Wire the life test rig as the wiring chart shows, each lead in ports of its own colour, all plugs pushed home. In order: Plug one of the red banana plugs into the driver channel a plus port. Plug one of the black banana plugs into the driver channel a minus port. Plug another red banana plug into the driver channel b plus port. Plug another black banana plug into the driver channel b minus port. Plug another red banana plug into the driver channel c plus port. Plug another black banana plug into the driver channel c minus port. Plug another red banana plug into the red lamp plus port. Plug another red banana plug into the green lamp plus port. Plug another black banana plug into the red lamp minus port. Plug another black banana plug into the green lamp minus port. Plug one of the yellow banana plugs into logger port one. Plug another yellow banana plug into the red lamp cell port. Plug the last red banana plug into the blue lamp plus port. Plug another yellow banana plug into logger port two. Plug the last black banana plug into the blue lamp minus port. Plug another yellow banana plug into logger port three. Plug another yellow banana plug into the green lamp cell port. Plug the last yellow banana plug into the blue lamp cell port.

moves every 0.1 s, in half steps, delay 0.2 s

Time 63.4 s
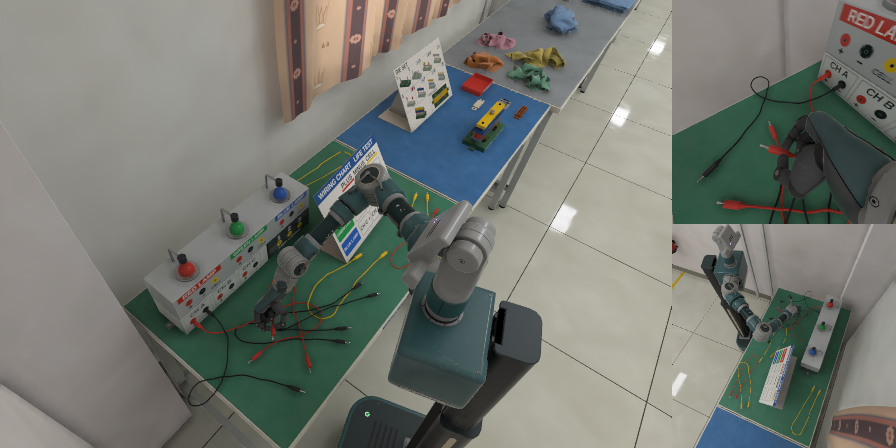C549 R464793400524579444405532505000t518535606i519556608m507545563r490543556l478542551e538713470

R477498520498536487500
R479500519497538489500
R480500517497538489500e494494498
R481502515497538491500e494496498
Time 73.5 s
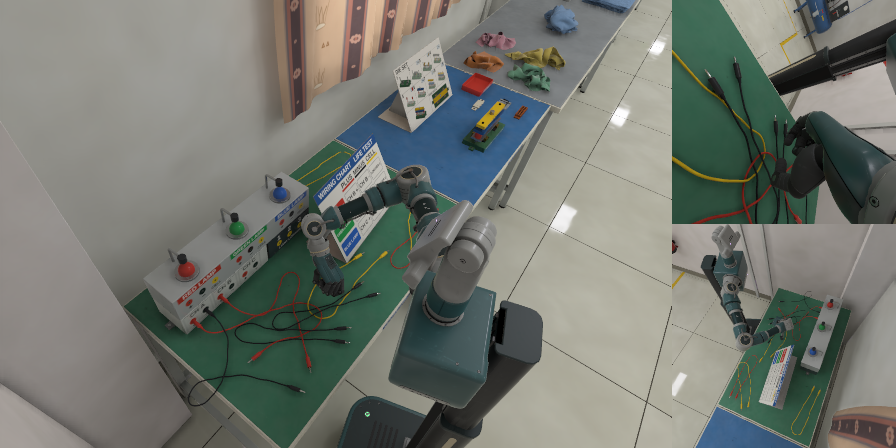C549 R505790428474593474577504436011t518528606i517566608m506543574r490540566l479539560e569718476

R515510480508532482500
R513510479508530482500
R514510477511528480500
R511510478511528478500
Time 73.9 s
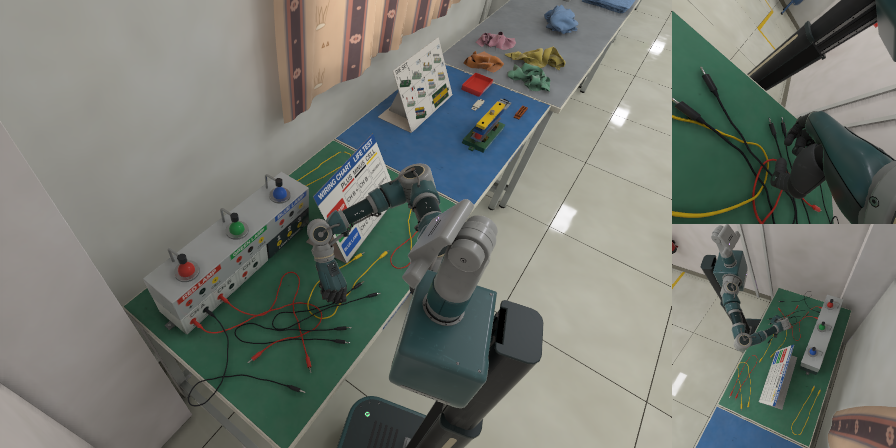C549 R508793425481597485560499420011t518528606i517566608m506543574r490540566l479539560e570718476

R509510480510528476500
R507510479510526476500
R507510479511524474500
R507512479511524472500
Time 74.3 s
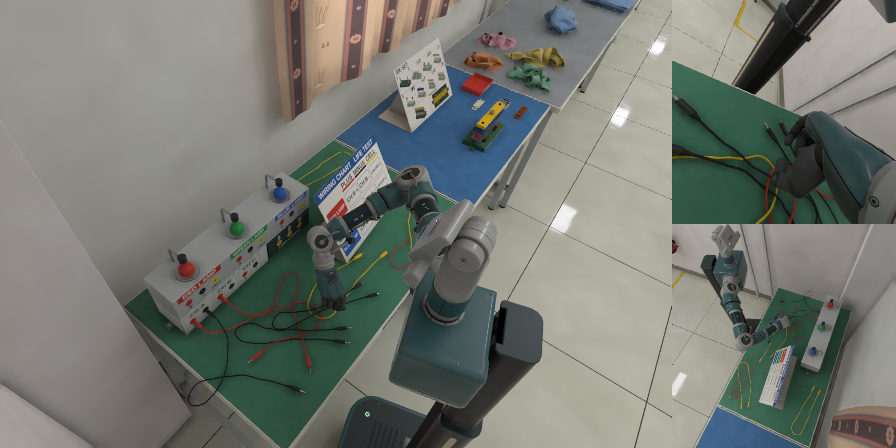C549 R511796421498600496541497409011t518528606i517566608m506543574r490540566l479539560e567719476

R504512480511524472500
R504512482511522472500
R504512482509520471500
R504514482508518469500
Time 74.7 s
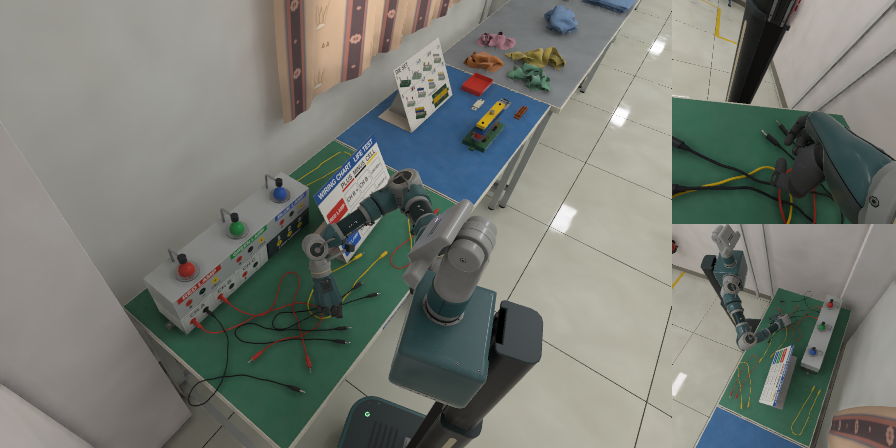C549 R513798418518598502525498403011t518528606i517566608m506543574r490540566l479539560e561722474

R502514482508518469500
R503514484507514473500
R502512486507512477500
R504510489506508483500
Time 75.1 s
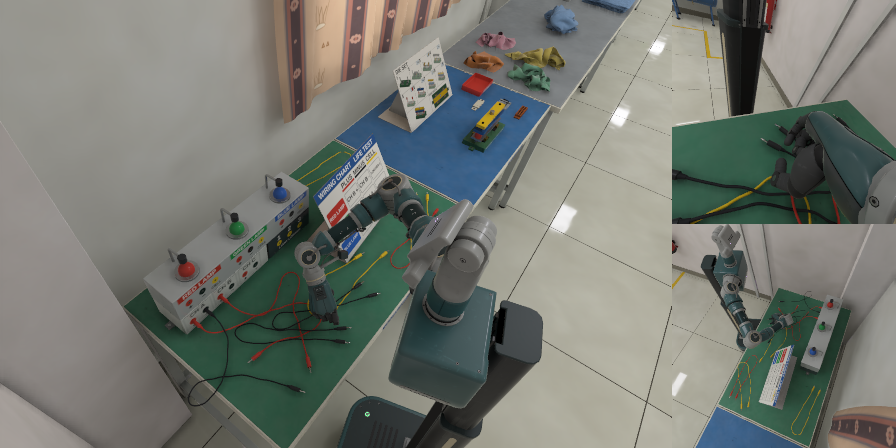C549 R513801415536593504514499401011t518528606i517566608m506543574r490540566l479539560e554726472

R503510490504506489500
hold
hold
R501500496500500500500
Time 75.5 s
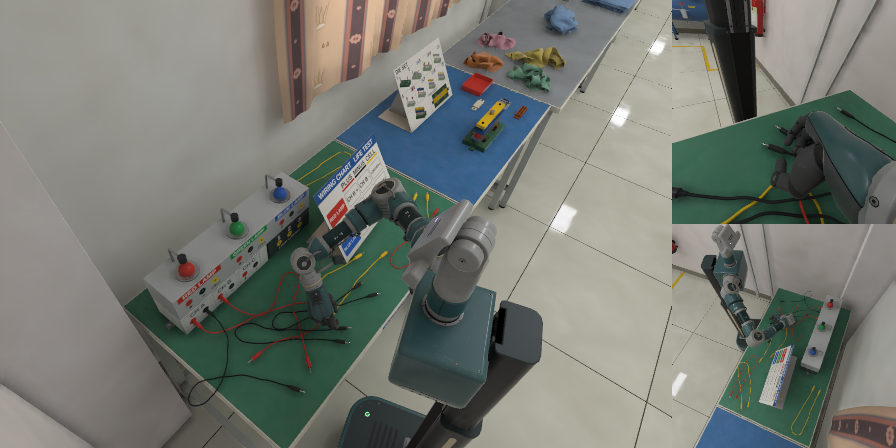C549 R514803414545589504509500400011t518528606i517566608m506543574r490540566l479539560e552728471

hold
hold
R507504492
R513510485
R519518481500498500500
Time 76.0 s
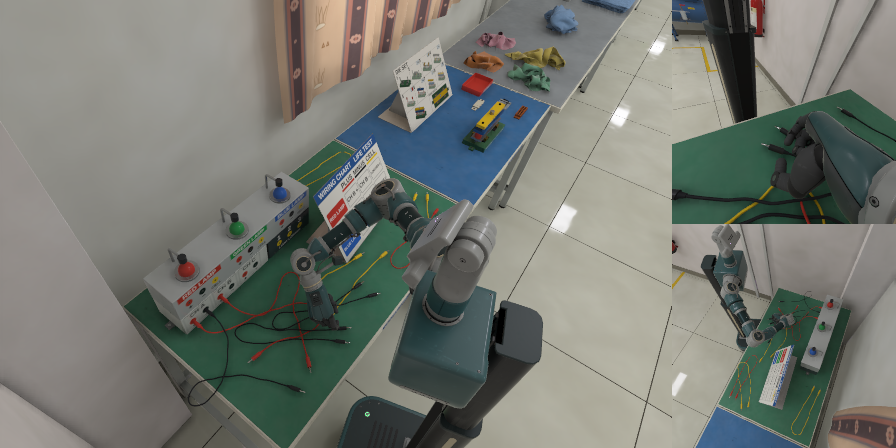C549 R515803413545589504509500400011t518528606i517566608m506543574r490540566l479539560e552728470

R519524481
R513530485
R508534490
R502530494
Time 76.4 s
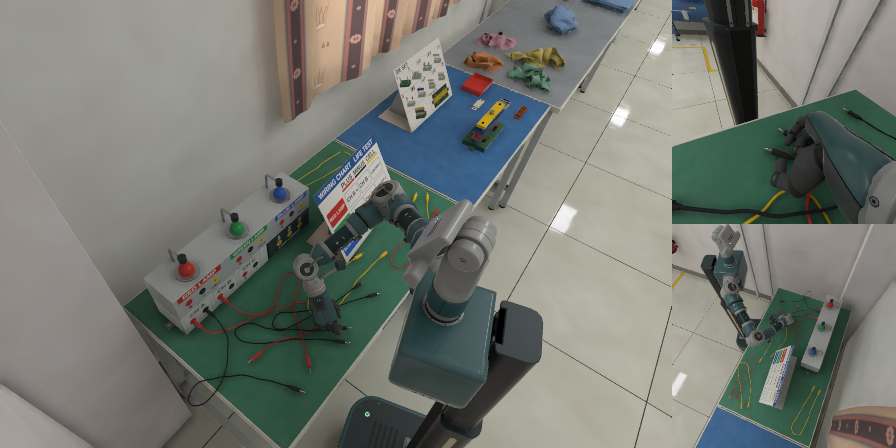C549 R518808410545589505510500401011t518528606i517566608m506543574r490540566l479539560e552730470

R499522496
R494514498
R494508498
R497504497t499500500
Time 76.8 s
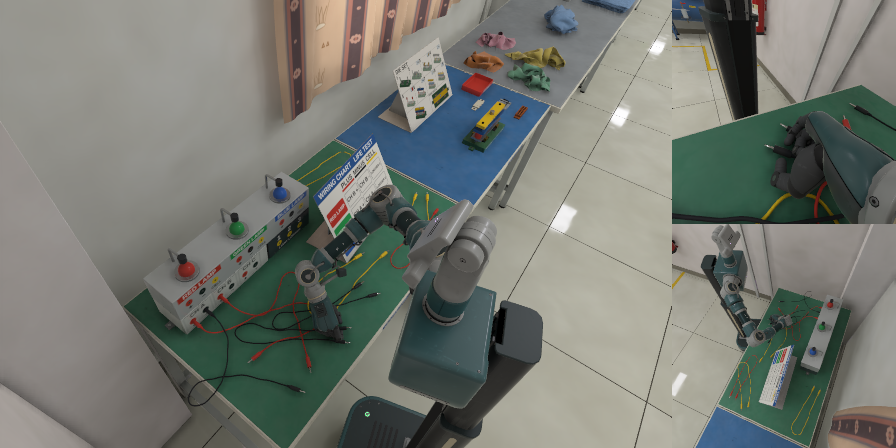C549 R518813410545589505510500401011t518528606i517566608m506543574r490540566l479539560e550733468

hold
hold
Rt499505500i501496500
hold
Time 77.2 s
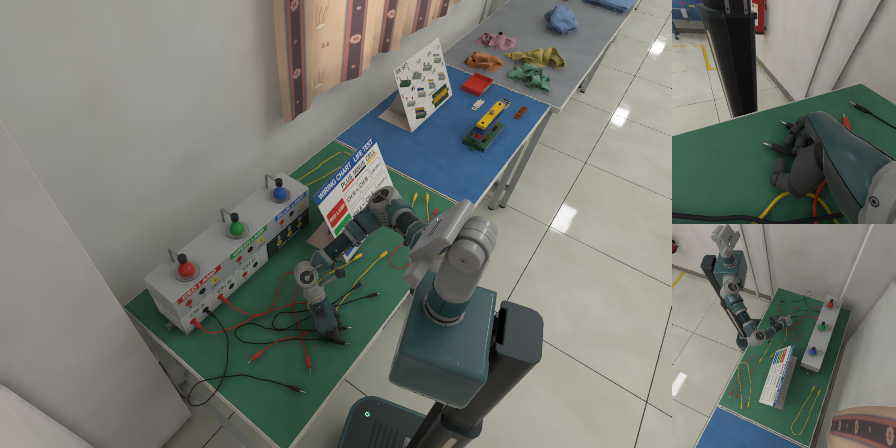C549 R517813409545589505510500401010t519529606i518565607m506543574r490540566l479539560e550733468

Ri500496500
Ri500496501
Ri500496501
Rt499502501i500496501
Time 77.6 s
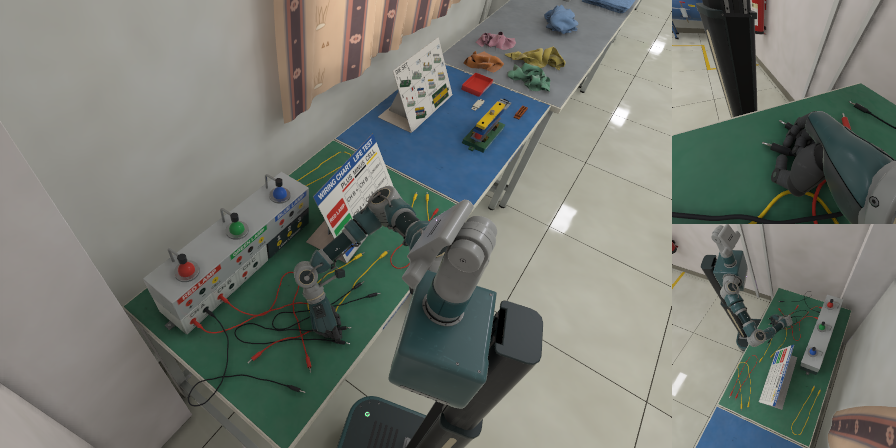C549 R517813409545589505510500401004t519533606i518561607m506543574r490540566l479539560e550733468

Rt499503500i500495500
Rt499500499i500499499
Rt500504497i501495497m500500498r500500498l500500498
Rt501508495i502492495m500500497r500500497l501500497
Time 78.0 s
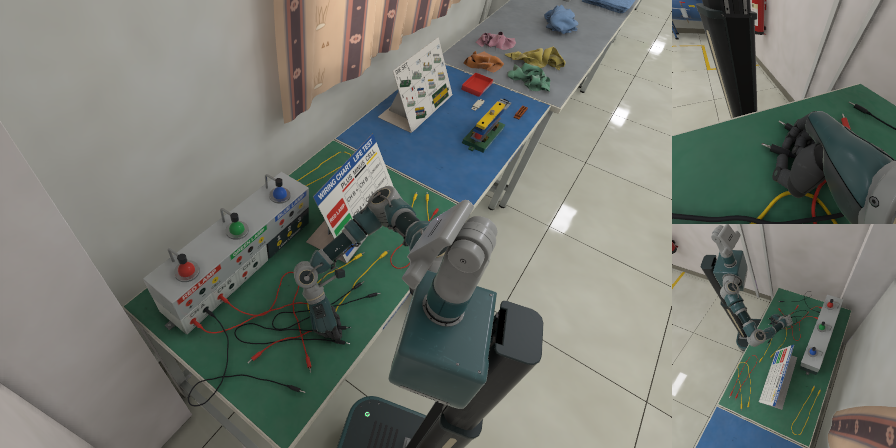C549 R517813409545589505510500401001t518534606i518558607m506543574r490540566l479539560e550733468

R501500498t501509496i502491496m500500497r500500497
R501494498t500509496i501491496m500500497r500500497l501501497
R501486498m501500497r500500497
R501478498t500506497i500494497m501500497r500500497l500500498
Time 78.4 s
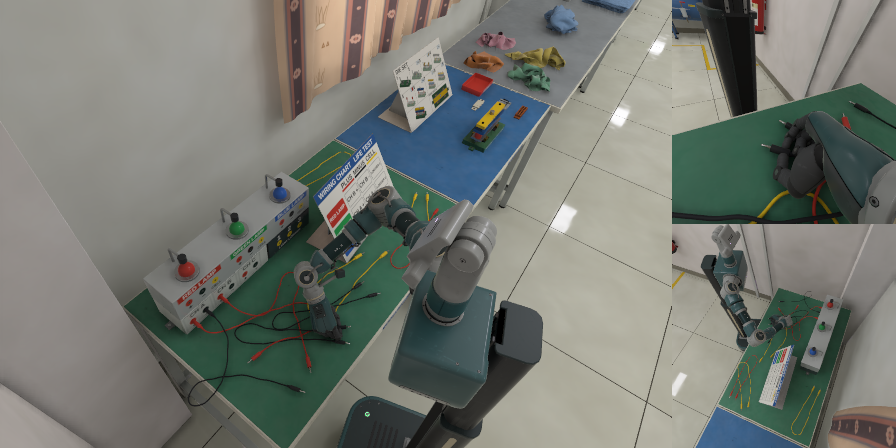C549 R517813409545589505510500401000t518535605i519556607m506543570r490540562l479540556e550733468

R499472497t501504499i501496499m500500497r500500497l500500498
R497468497m500500497l500500498e499480508
R499474497m500500497r500501497l500501498
R501486498m500500497l500501498
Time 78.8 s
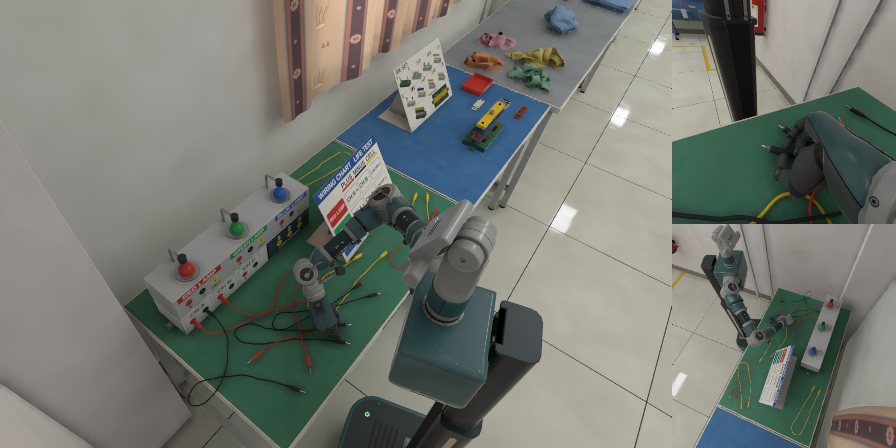C549 R516808409545589505510500401000t518535606i519557608m507543567r490540559l479540553e550731469

hold
Rm500501498r499501499l500501499
hold
R499496497501496503500
R499490497504488506500m500501500r500502499
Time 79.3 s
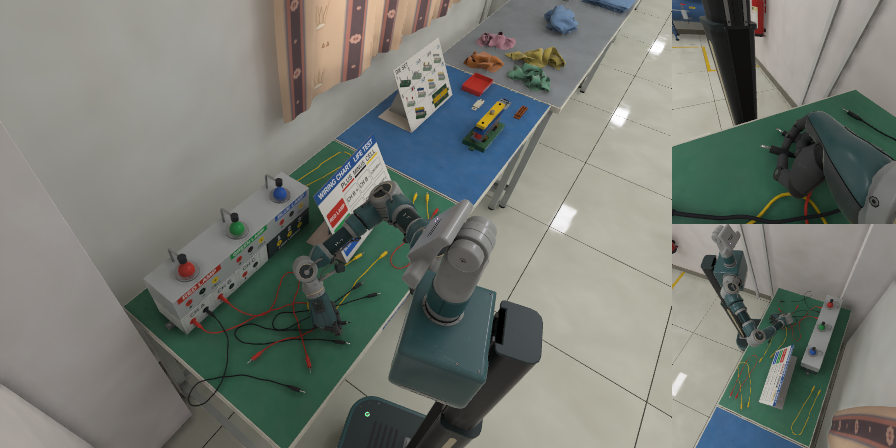C549 R516806409545589505510500401000t518535606i519557608m507544563r490541557l478541551e550729470

R492486499506482515500
R485484501507480523500
R480484504505480529500
R478486503505480531500
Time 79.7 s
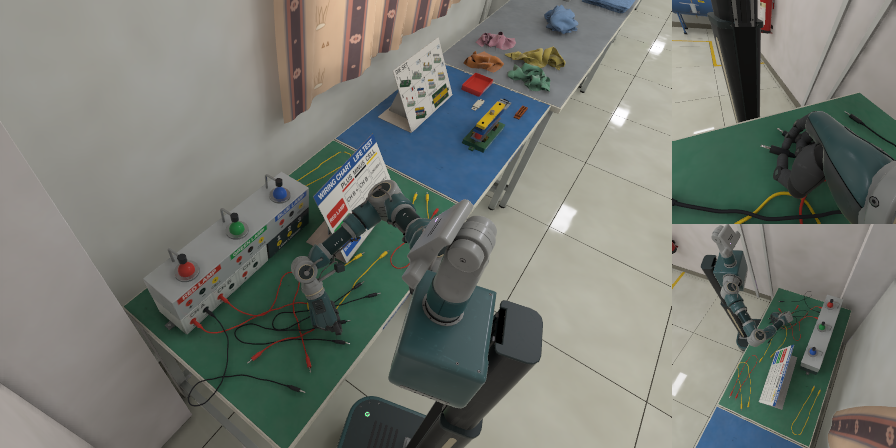C549 R514804410536593512521505402001t518535606i519557608m507545563r490543556l478542551e549728470

R475488505505478531500
R475490505505476529500
R473492504506476527500
R471494505504474527500
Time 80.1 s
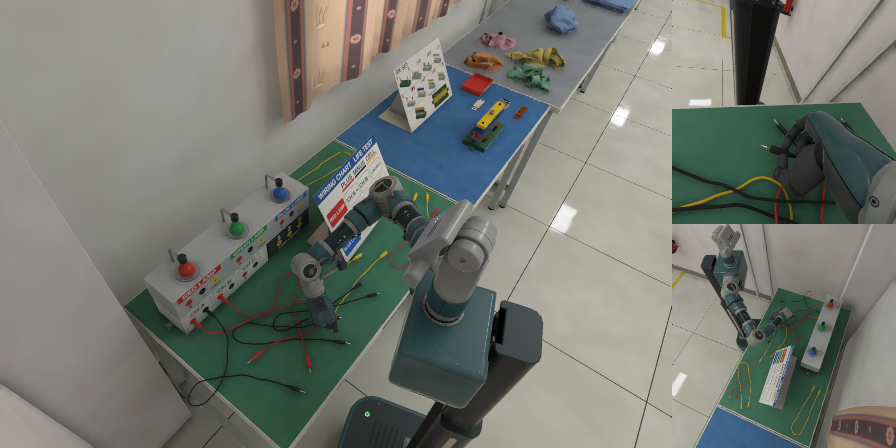C549 R508802412513597519534514407001t518535606i519557608m507545563r490543556l478542551e550725471

R471494505505472525500
R473494506503470522500
R472494503503468522500
R471494505504466520500
